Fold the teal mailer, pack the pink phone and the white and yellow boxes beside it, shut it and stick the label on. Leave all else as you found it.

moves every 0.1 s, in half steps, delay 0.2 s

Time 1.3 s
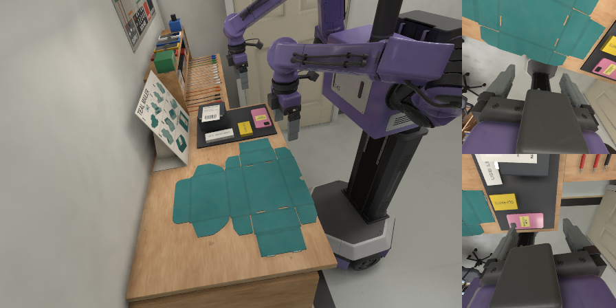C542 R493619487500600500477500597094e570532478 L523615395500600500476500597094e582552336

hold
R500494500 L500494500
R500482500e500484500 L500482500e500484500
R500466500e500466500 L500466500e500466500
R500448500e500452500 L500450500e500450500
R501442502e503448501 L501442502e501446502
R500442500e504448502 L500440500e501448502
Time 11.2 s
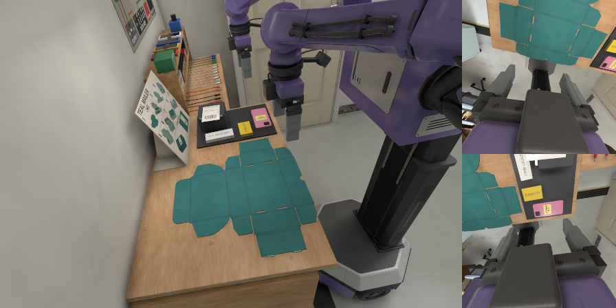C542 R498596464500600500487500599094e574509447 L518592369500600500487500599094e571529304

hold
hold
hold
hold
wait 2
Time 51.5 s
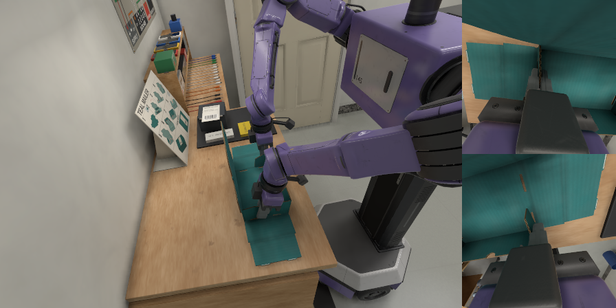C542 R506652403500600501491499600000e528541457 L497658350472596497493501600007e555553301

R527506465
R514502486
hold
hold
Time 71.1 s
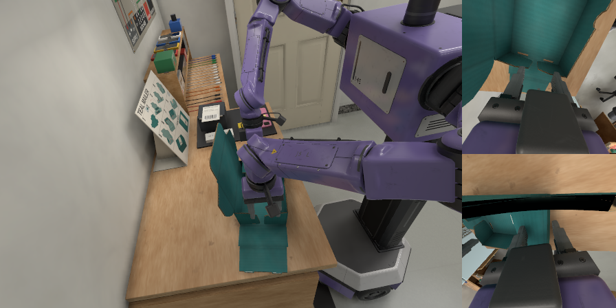C542 R499645393500597474498526597053e527542468 L499643342500600500600500495075e561558294

hold
L499502498
L499510498
L500516500
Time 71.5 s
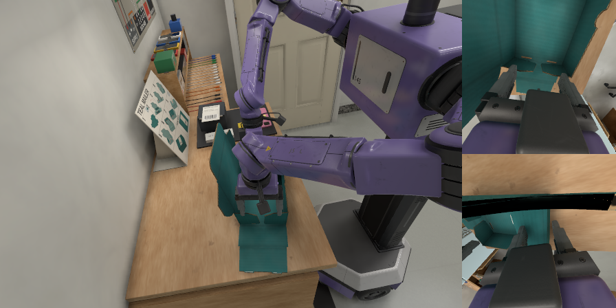C542 R499645393500597474498526597053e527541468 L498643343500600500599500490088e559558295

L500520500
L498516501
L500518500
L499518498501500497491
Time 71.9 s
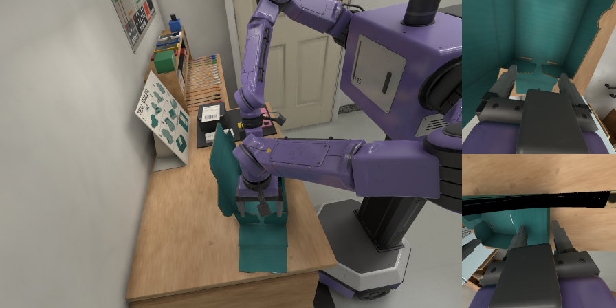C542 R499645393500597474498526597053e527541468 L498645343499600500600501490087e559558295

hold
L499516498
L499516498501500497490
hold
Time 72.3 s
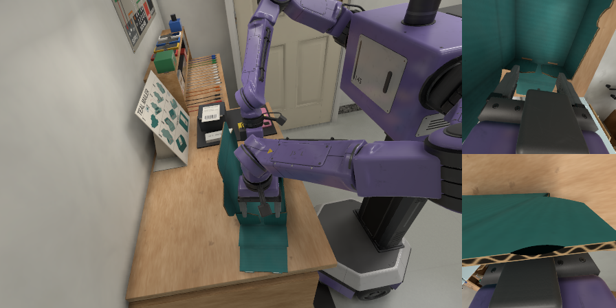C542 R500645393500597474498526597053e527541468 L498645343499600500600501490067e559559295

hold
hold
hold
hold
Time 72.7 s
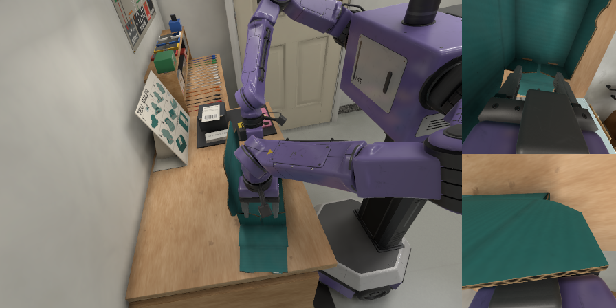C542 R500645393500597474498526597053e527541468 L498645343498600500600502490068e559559295

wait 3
R502500496490506499500 L500516500
R509500492481514501496 L500518500
R512500489474518501500
R512500489476518500494
R507510493487512499500
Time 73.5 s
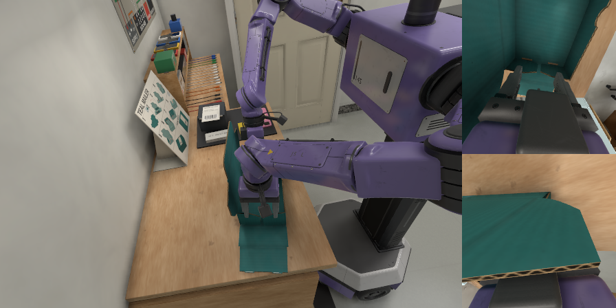C542 R501645392497594465504535594049e527540471 L498646343498600500599502490067e559559295

R504520495503506498500
R499530498519502497500
R497536499528500495496
R497538499534500497500 L499518498
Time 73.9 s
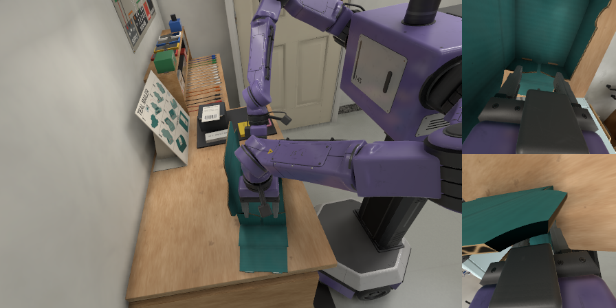C542 R503646392496592462509538592043e528539469 L498645343498600500600502490067e559559295

R497542499534500497495
R497538502534500497500
R495536503533500499500e504518437
R490526507528500513500e519498434
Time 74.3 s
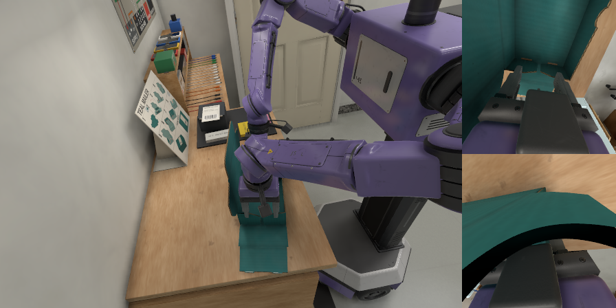C542 R503652392498598481510519598035e528541457 L498646343499600500600501490068e559559295

R484512508522502526495
R480502509518502538500
R478498507515502540500e558466422
R483500507510500529500e521488471
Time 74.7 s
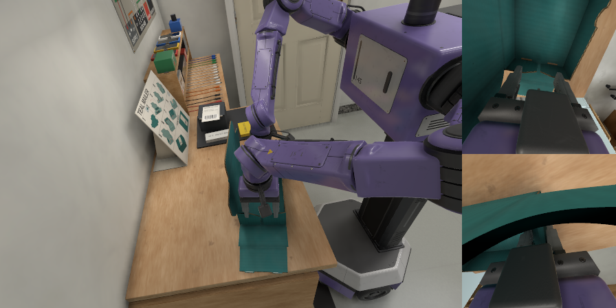C542 R502656393489599497510504599030e534538443 L498646343499600500600501490068e559559295

Re477514527
Re449534563
Re440548576
R496504501e438562580
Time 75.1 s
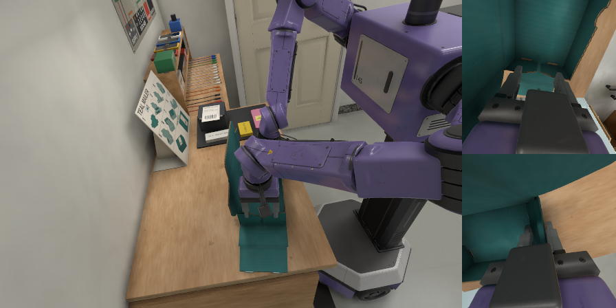C542 R500655394473596502510500600030e534538444 L498646343499600500600501490068e559559295

R496504501502500499497e444570578
R489502502503500512500e467548541
R483502504506500527500e496512493
R479500505510500539500e518486454 Le496512501
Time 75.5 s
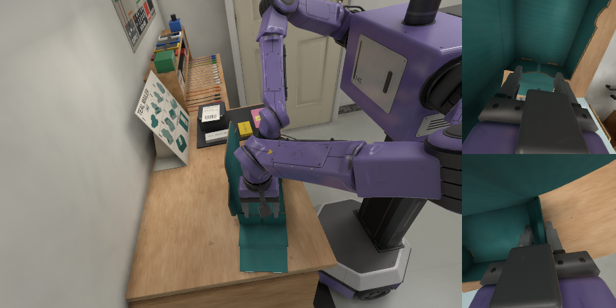C542 R500655394472596502510500600028e524549456 L498646343499600500600501490068e559559295

R477500506512500543497e525480437
R475500510512500543500e529484435
R476502514514500542490e527490436
R474500515512500540490e519504449
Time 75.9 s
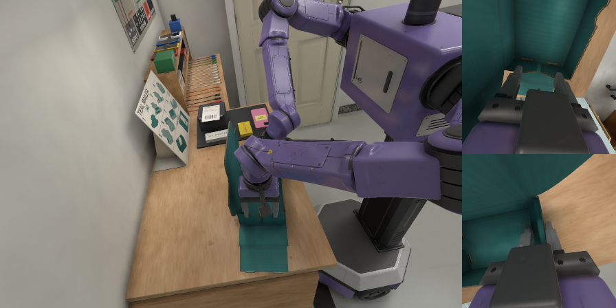C542 R497654395451587506509498600028e528545448 L498646343499600500600502490067e559559295

R476500511513502534490e510516457
R478502507511502524490e503520472
R487504502506502513492e500514483
R488506501504502507500e501510490
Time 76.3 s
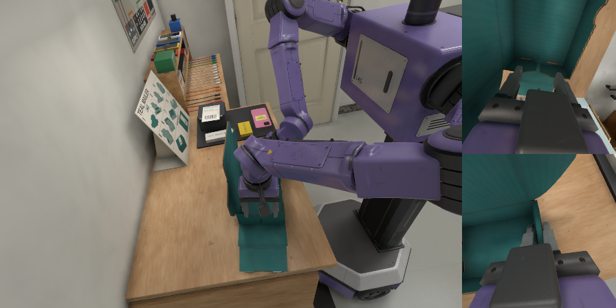C542 R494652397432573510509495599014e530546442 L497645343499600500600501490067e559559295

hold
hold
hold
hold
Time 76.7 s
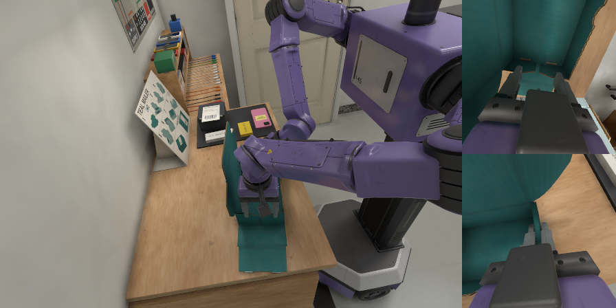C542 R494652396430571509508495600013e530546442 L497645343499600500600501490067e559559295

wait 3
R491516501506502501508e496516493
R491524501506498501500e489526498
R493532500e484534501
R493538500503500501508e482538502
R494538502
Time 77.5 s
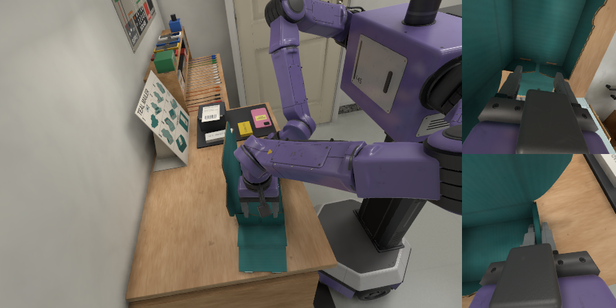C542 R494653396430570509507494600015e529549442 L498645343499600500600501490067e559559295

R494532502
hold
hold
hold
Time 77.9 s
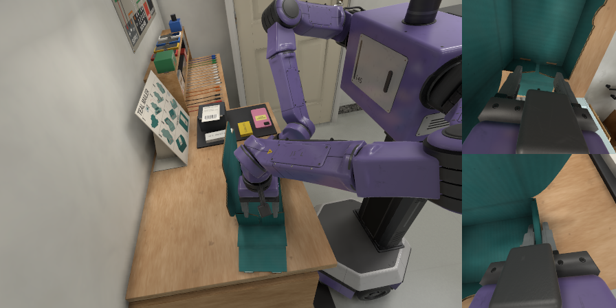C542 R494655396431571509507494600016e527551444 L498645343499600500600501490067e559559295

hold
hold
hold
hold
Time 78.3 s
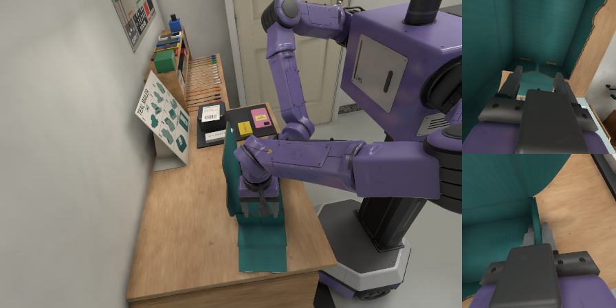C542 R494656396431572509507494600015e527551444 L498645343499600500600501490067e559559295

R491514501503500505490 L499496496501496497500
R491506501 L498480494501494497485
R487504506505494504500 L502476484501490497500
R482504512506490506500 L507484478500486500500
